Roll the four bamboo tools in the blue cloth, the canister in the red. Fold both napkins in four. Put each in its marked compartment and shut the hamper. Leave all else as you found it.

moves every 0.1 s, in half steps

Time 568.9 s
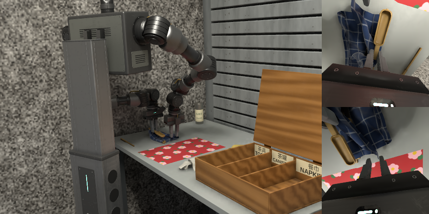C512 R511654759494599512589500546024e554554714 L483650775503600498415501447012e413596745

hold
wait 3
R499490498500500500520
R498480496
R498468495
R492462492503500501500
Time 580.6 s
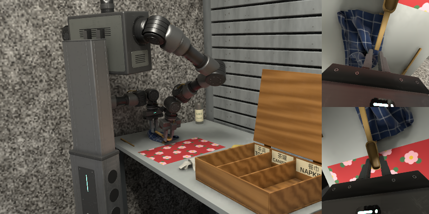C512 R502654742486596526587500549025e562559697 L483650775503600498415501447016e411597743

R503496501 L497484503
R505490502 L494470507
R509484505 L496458511500494500500
R511480506 L494454516500486500500
R515480509 L495468518500478500500
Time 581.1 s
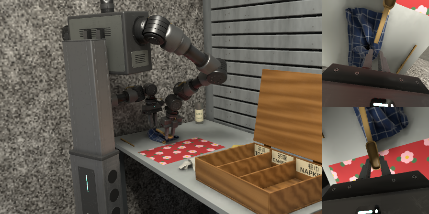C512 R504651743486596526587500549025e564557697 L482641777503600498419502441016e414596741

R516482512 L498486516498476501500
R516486512 L498498516498474501500
R519486513 L499500513500474500500
R521488513499500498500 L498500514500474500500
R519490513 L498498514499474498500
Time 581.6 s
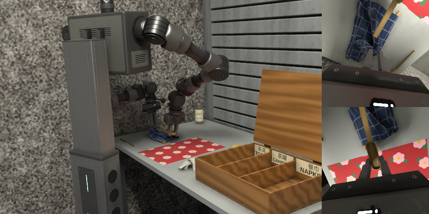C512 R508647746486596525587500549025e566553697 L482640781503600498433501426016e414596742

R520494515497500499500 L498500514499474498500
R523496516e503484512 L497500512500476500500
R521498517 L498500514500476500500
R520500515499500498500 L499500513500474500500
R520500515 L499500513500474500500
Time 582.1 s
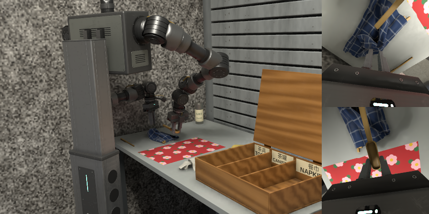C512 R514647751487596524587500549025e567550700 L481640785504600499454501411016e414596744

R520498515497500499500 L499498513500476500500
R521498517 L498498514500474500500
R521500517 L498500514500474500500
R520500515499500498500 L498500514499474498500
R520500515 L498500514499476498500
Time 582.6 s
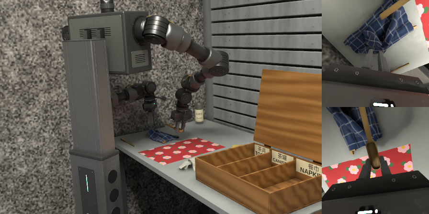C512 R520647755488597523587500549025e567548701 L481640788505600499476501403016e414595746

R520500515497500499500 L497500512500476500500
R522500514 L498500514500474500500
R520498515 L499500513500474500500
R521498517499500498500 L499498513500474500500
R521498517 L500498511498476501500
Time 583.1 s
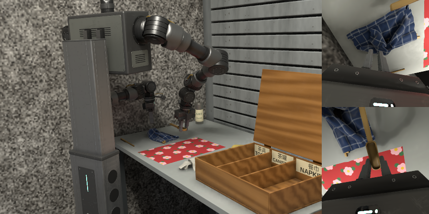C512 R525646759488597521587500549025e567547703 L480640792505600500498500400016e413595749

R520500515497500499500 L500500509498476501500
R520500515e497490517 L501500508500474500500
R521500517499500498500 L501500508500474500500
R519500518499500498500 L501500508498474501500
R517502519 L500500509499474503500
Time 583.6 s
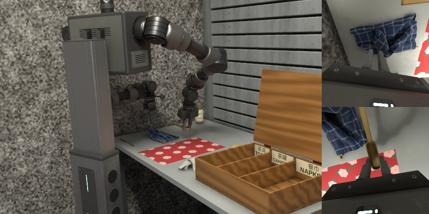C512 R530647764489597520587500549025e566545706 L481640794504600500521499402016e414595751

R515504519 L500500509501474502500
R513504520499500498500 L500500509500476500500
R512504521 L499500507500476500500
R509506525 L501498506498474501500
R509508525 L500500509499474503500
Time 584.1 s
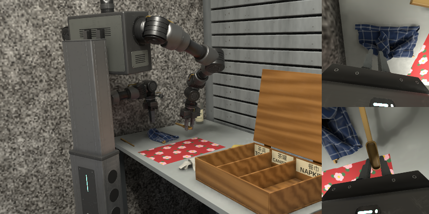C512 R533648769490598519587499549025e563545710 L481640796503600500543499410016e415594753

R506508524 L501500508499474503500
R506508524 L501500508500474500500
R504508524 L501498508500476500500
R502506523 L500500509500476500500
R502508523 L500500509498474501500
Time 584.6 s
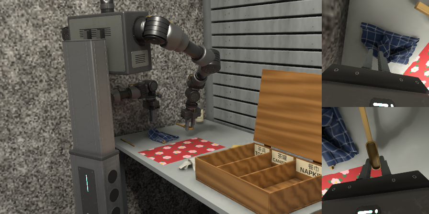C512 R535650775490598519587499549025e559546714 L481640798502600501563499422016e416594755

R502510525 L501500508498474501500
R504512524 L501498508501474502500
R503512523 L501500508501476502500
R504512520 L500500509498474501500
R502514519 L501500506498474501500
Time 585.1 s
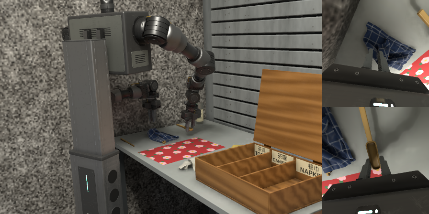C512 R536653781490598519587500549025e553548719 L481640801501600500579499439016e417593758

R504518518 L501500506501474502500
R500520511 L501500506501478502500
R502518504 L501498506500480500500
R500514500 L501498506500484500500
R500510500 L500500504500490500500
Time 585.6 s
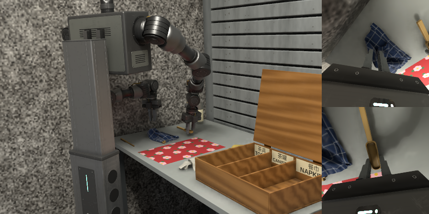C512 R536658783490598519587499549025e548551722 L481640802500600500588500453016e418592759

R500506500 L501500502500494500500
L500500500
hold
R498500501498500501500
hold
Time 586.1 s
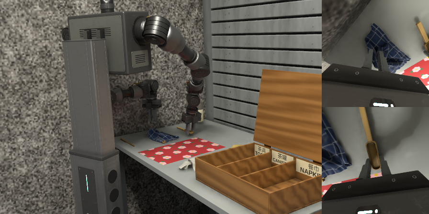C512 R536659783490598518587500549025e547552722 L481640802500600500590500455016e418592760

hold
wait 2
R501502497
R499504498
R500506500
hold
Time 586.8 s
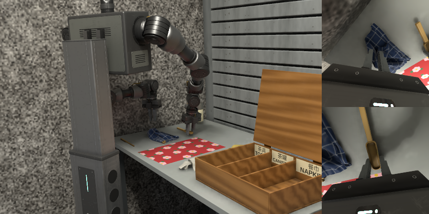C512 R536659783490598518587500549025e546552723 L481640802500600500590500455016e418592760

R500504500
R500504500
R500506500
R500504500
R500504500
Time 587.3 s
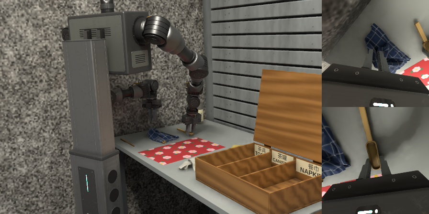C512 R536661783490598518587500549025e545553723 L481640802500600500590500455016e418592760

R500504500
R500504500
R500504500
R500504500
R500500500
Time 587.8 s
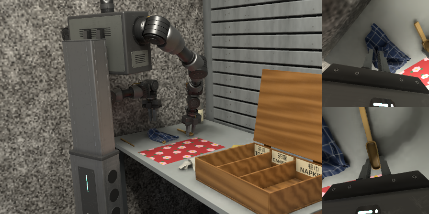C512 R536661783490598518587500549025e544554723 L481640802500600500589500455016e418592760

hold
hold
hold
hold
hold
R499498498500500500511
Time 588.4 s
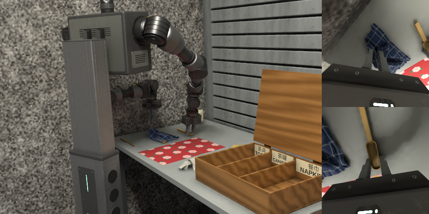C512 R536661783490598518587500549025e544554723 L481640802500600500589500455016e418592760

hold
R500498500
hold
hold
R500480500
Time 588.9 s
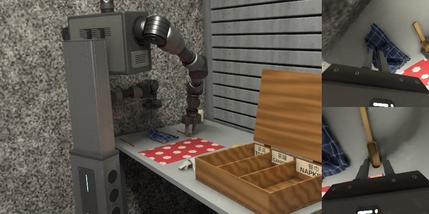C512 R536661783490598518587500549036e545554723 L481640803500600500590500455016e418592760

R498462496
R491448489499500498500
R474446476495500498500
R457450471492500497500
R441462467489500494500
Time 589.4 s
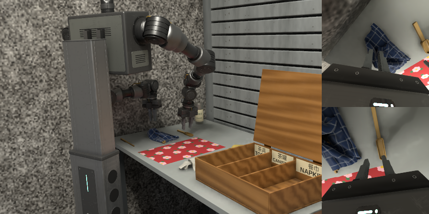C512 R530648778492599515587500549036e554547720 L482640802500600500589500455016e418592760

R435470468489502494500
R433472467489502494500e487488519
R434474464487500495500
R436474465489500494500
R442478469489502494500
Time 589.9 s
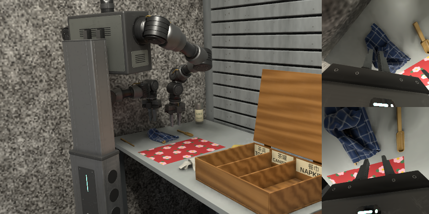C512 R513641770498600506588499548036e550545724 L481640803500600500590500455016e418592759

R450480472489502496500
R461484480492500497500
R474488485495500498500
R486494493
hold
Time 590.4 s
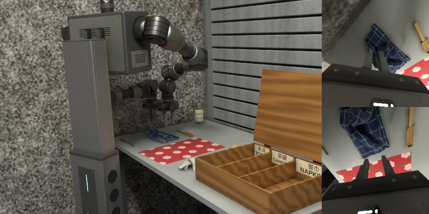C512 R505638766500600501588500547036e546544728 L481640803500600500589500455016e418592759

hold
hold
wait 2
Le499504492
hold
L502502499500500500528
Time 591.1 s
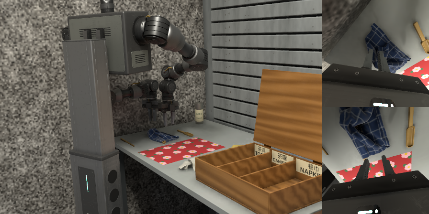C512 R505638766500600500588500547036e546545728 L481640802500600500590500455016e418592759

R500502496 L505506498500504500500
R501504493503500501500 L512514492500506500500
R500506491505500502500 L518522487500508500500
R501506488506500504500 L522526486500512500500
R501508487506500504500 L524528485500514500500
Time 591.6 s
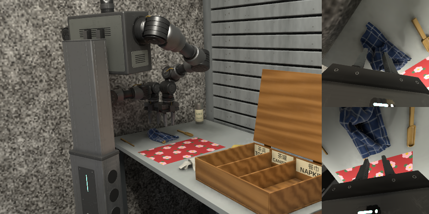C512 R505639765499600503588500547036e548546725 L484644801500600500587500451044e421591757

R501510488506500504500 L526530484500512500500
R501510488505498502500 L524530485500512500500
R503508488505500502500 L520532487500512500500e510498498
R500506489506500504500 L517534488499508498500e506498499
R501508488506500504500 L511536491499504498500e506498499
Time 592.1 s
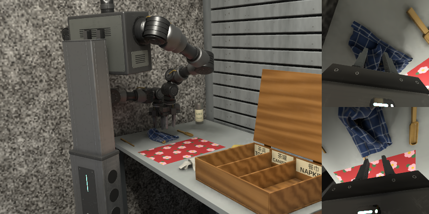C512 R506641761496600508588500547036e553548720 L491653797500600500581500441044e425590757

R500508489506500504500 L506534493e508496499
R501508488 L503530497
R501504493503500501500 L501522497
R501502497503500501500 L500516500
L500508500
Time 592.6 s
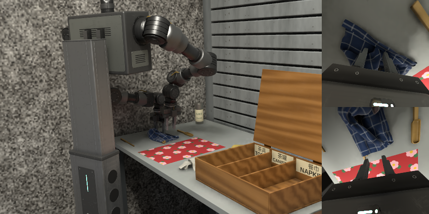C512 R506643759494599512588500547036e555550716 L492660796500600500581500441044e426590756

hold
R499500498
hold
L499500498500502500460
L499500498500502500490
L501500497500500500490
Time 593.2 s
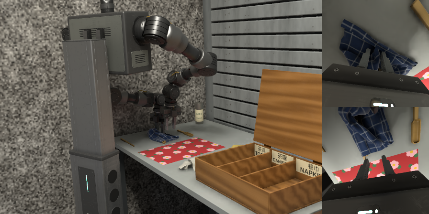C512 R506643759494599512588500547036e555550716 L492660796500600500580500440023e426590756

L501498497500500500490
L502498499500500500490
L500500500500500500490
L500500500500500500490
L500500500500500500490
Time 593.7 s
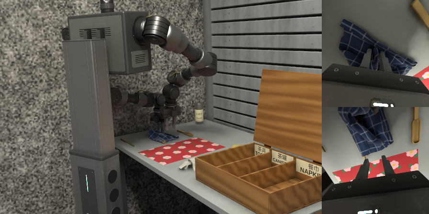C512 R506643759494599512588500547036e555550716 L492660795500600500580500440022e426590756

L500500500500500500490
L500500500500500500493
L500500500500500500495
L500500500500500500495
hold
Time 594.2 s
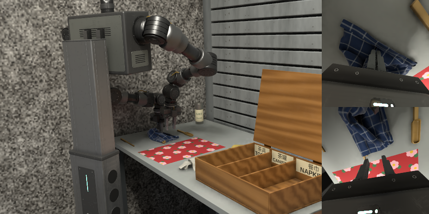C512 R506643759494599512588500547036e555550716 L492660796500600500580500440003e426589756

hold
L496492502
L493484503
L488476508
L485470511
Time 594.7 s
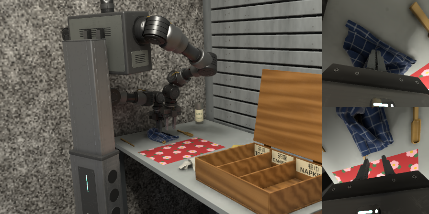C512 R506643759494599512588500547036e555550716 L490657797500600500580500440003e425590756

L483468512500498500500
L481470511
L479474512500496500500
L477474512
L475474513501496502500
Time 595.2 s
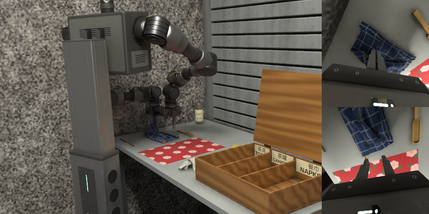C512 R506643759494599512588500547036e555550716 L485649800501600500582500442003e421592756

L473476512501494502500
L473480512500494500500
L472480510500494500500
L472478510500492500500
L470480511502492499500
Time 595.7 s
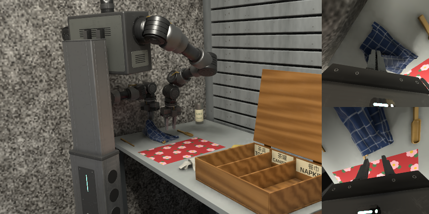C512 R506643759494599512588500547036e555550716 L478643803501600501585500447003e416593756

L467484510504492498500
L468486508504492498500
L469488505504490498500
L473490503504490498500
L479492503504494498500
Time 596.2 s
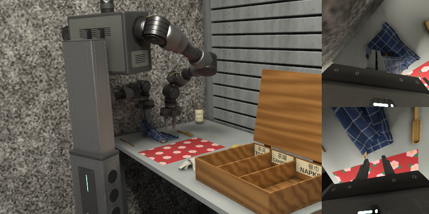C512 R506643759494599512588500547036e555550716 L470640804502600504589500454003e409595754

L487496501502496499500
L492500501
hold
hold
hold
L494498496502498499500
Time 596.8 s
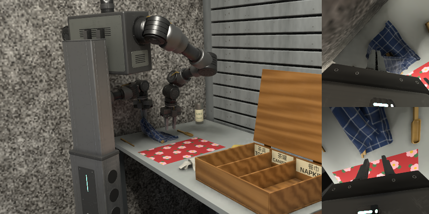C512 R506643759494599512588500547036e555550716 L469640804502600505589500455003e407596754

L488496492
L479496487502496499500
L474496485502494499500
L469496485502492499500
L469494485502492499500
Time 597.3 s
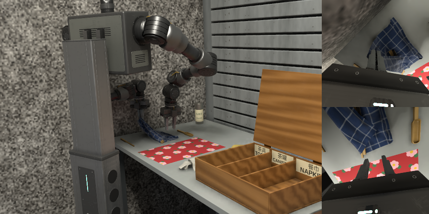C512 R506643759494599512588500547036e555550716 L464639802503600507591500459003e401597751

L471496484502492499500
L471498484502494499500
L471498484502492499500
L470498483502492499500
L470498483502492499500
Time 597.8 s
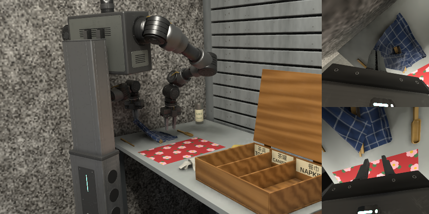C512 R506643759494599512588500547036e555550716 L456638797503600509594500466003e393598747

L470500483502494499500
L474500485502494499500
L479500487500494500500
L483500490
L488500492500496500500
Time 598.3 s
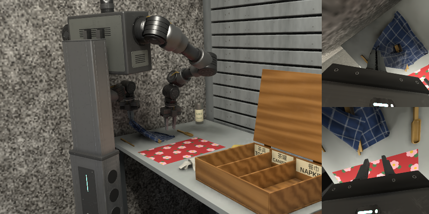C512 R506643759494599512588500547036e555550716 L450638794503599510596500470003e386599744

hold
L497500499
hold
hold
hold
R495500498 L494500496
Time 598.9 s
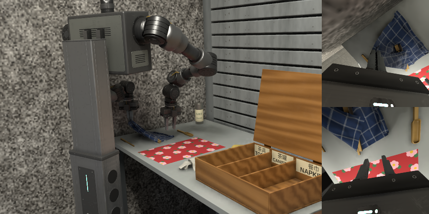C512 R506643759494599512588500547036e555550716 L449638793503599510596500472003e385599743

R490500493 L488500492500498500500
R484500489e497500503 L479502487
R482500488e495500504 L475502483500496500500e476500480
R482500488e495502504 L472502482500496500500e475498478
R481500487 L471502480500496500500e472498482
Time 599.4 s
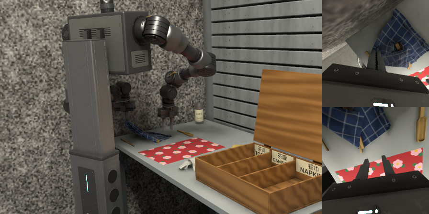C512 R502643756494599512588500547036e554550717 L443638790503599510597499474003e380599740

R479500487 L474504481501496502500e471498484
R479500487 L473504479501496502500e472496482
R479500487 L473504479500496500500e472496482
R479500487 L473504479e472494482
R480500485 L473504479500496500500
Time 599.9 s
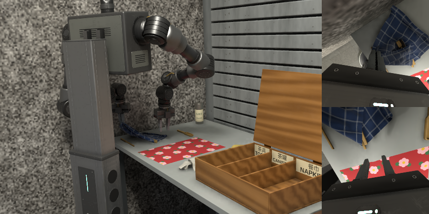C512 R497643753494599512588500547036e552552717 L436639784503599511597500477003e372598735

R481498487 L476504480
R482500488 L477506482
R485500491 L480504485500498500500
R488500492 L485502487
R491500495 L491502491500498500500
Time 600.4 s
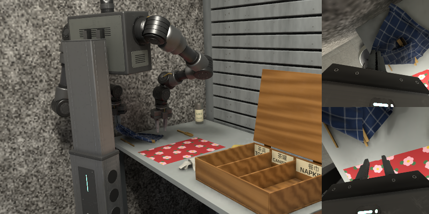C512 R493643750494599512588500547036e550554718 L431640780502599511598500480003e366596732

L494502496
R499500498 L497500499
hold
hold
hold
R500502511501496502500
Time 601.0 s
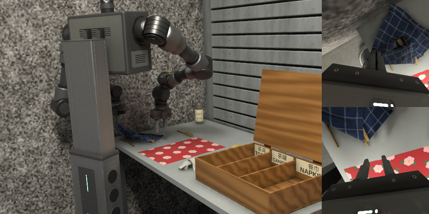C512 R492643750493599512588500548036e550554718 L430640780502599511598500480003e365596731

R501504522503492501500
R500506535503488501500
R499506542503484503500
R500508548503482503500
R500508548505482502500
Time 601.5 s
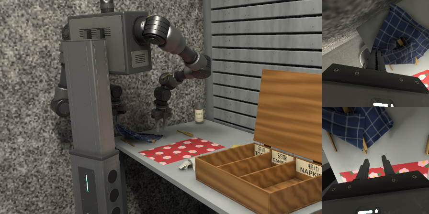C512 R492645760490599514581500559036e548553720 L430640780502599511598500480003e365596731

R500506548506482504500
R501506546504482505500
R501508548503482503500
R501510546503484503500
R501512546503484503500
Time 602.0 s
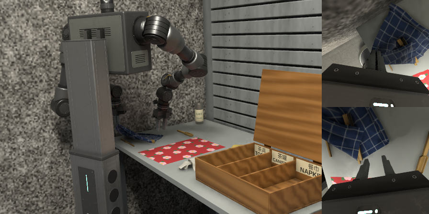C512 R493647772485598515571500571036e544552724 L430640780502599511598500480003e365596731

R501512546503482501500
R501512546503482501500
R501510546503482501500e468490527
R501510541503484501500e469490525
R503508536503486501500
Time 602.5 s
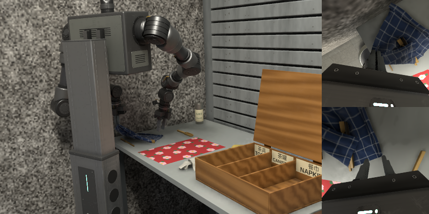C512 R493650784481597514559500581036e536550731 L430640780502599511598500480003e365596731

R501506526501490502500
R501504517501494502500
R501502508
hold
R500500500
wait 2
